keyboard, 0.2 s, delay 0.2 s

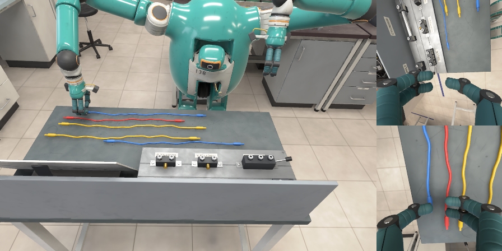R -408 663 728, -1 100 0, 0 0 -100, 20, tips 0 -19 130, 12 18 131, -12 18 131. L 283 402 642, -1 93 -37, 26 36 89, 20, tips 0 19 129, 12 -18 131, -12 -18 131. Base. Camera 704, 3 71 70, 100 -5 0

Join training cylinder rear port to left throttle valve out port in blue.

L> a32 f29 w6 i4 q1 j1
